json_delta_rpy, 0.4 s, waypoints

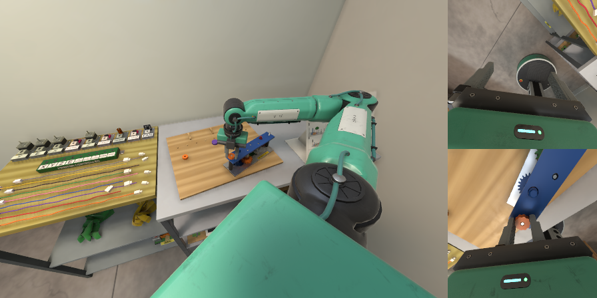R 395 -398 115, 0 0 -100, -85 -52 0, 29. L 535 299 267, 0 0 -100, 0 -100 0, 110. Base. Head -46 44. Camera 112 -59 578, 50 -51 -70, -72 -70 0

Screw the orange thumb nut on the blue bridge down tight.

{"right": {"position": {"x": -1.0, "y": -0.5, "z": 0.7}, "rotation": {"roll": 0.0, "pitch": 0.1, "yaw": -52.5}, "grip": 0.00}, "left": {"position": {"x": -0.8, "y": 0.3, "z": 0.3}, "rotation": {"roll": 0.0, "pitch": -0.1, "yaw": 0.0}}, "base": {"forward": -0.1, "left": 0.0, "turn_left": 0.0}}
